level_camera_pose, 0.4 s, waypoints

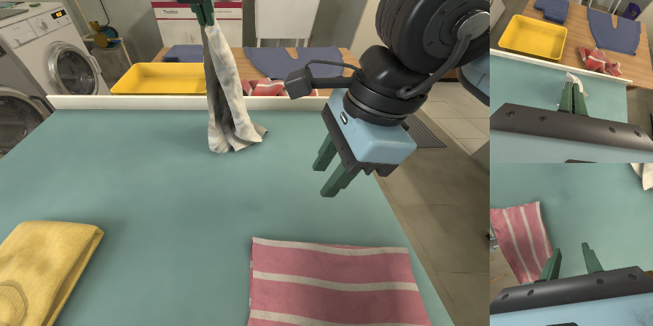R 124 242 189, -11 99 0, -1 -1 100, 40. L -60 74 371, 1 73 68, 100 0 -1, 2. Base. Head 0 48. Camera 1148, 0 74 67, 100 0 0
R531561297489599500499499600040 L485518343501573568600500499002 B500500500 E500500

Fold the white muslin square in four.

R534559303475597502499498600044 L485515342500570571600500499000
